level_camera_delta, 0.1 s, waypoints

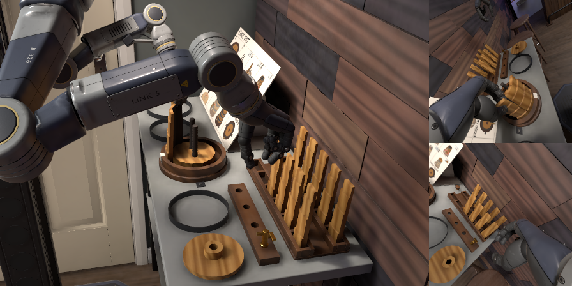R 93 429 696, 0 100 0, 84 0 54, 26, tips 15 26 124, 24 67 125, 6 67 125, -10 40 66, -21 39 59. L -94 533 1169, 5 100 -5, -62 7 78, 5, tips 15 -36 125, 24 -57 125, 7 -55 126, -10 -43 56, -22 -41 51. Base. Camera 703, 1 50 87, 100 -3 0

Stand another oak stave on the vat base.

R499500500501501499499t500500500r500500500l499501499 L504507495503499503495t500482493i498508497m499509496r500500500l500500500 B501500500
